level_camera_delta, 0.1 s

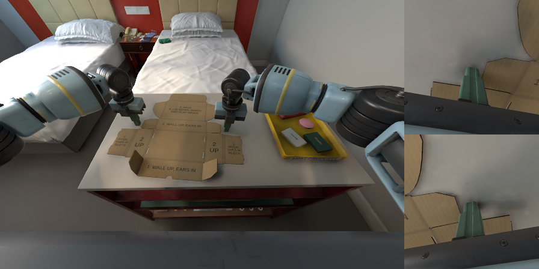R 103 441 383, 0 100 0, 99 0 -10, 0. L -284 441 418, 0 100 0, 100 0 -8, 0. Base. Head 0 52. Camera 1273, 0 78 62, 100 0 0

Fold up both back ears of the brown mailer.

R495500500500500500501 L504500498499500500501 B500500500 E501500
